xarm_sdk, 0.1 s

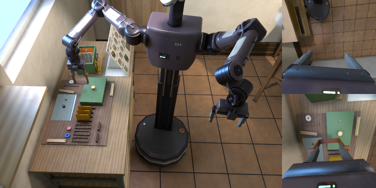R 132 -610 1087, 0 0 -100, -21 98 0, 66. L 544 285 1405, 0 0 -100, 0 100 0, 110. Base. Camera 1158 49 2266, -62 -13 -77, -21 98 -1
right.set_servo_cartesian([131.9, -610.0, 1087.0, -179.9, 0.0, -167.7])
right.set_gripper_position(510)
left.set_servo_cartesian([544.4, 285.3, 1404.8, 179.9, -0.1, 180.0])
left.set_gripper_position(850)
base.move(0.0, 0.0, 0.0)

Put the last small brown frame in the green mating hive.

right.set_servo_cartesian([79.7, -624.6, 1091.1, -180.0, -0.1, -167.2])
right.set_gripper_position(540)
left.set_servo_cartesian([544.2, 285.0, 1405.0, 179.9, -0.1, 180.0])
base.move(0.1, 0.0, 0.0)
